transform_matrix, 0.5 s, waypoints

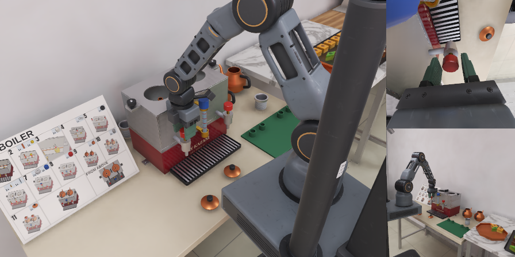R 440 141 935, 0 0 -100, -99 -15 0, 42. Base. Camera -268 540 1604, 66 -40 -63, -55 -83 -5
matrix: 0.154 -0.988 -0.002 0.440 -0.988 -0.154 -0.004 0.141 0.003 0.003 -1.000 0.935; gripper: 0.042
base: 0.000 0.000 0.000

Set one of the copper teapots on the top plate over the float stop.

matrix: 0.318 -0.948 -0.004 0.443 -0.948 -0.318 -0.003 0.128 0.002 0.004 -1.000 1.036
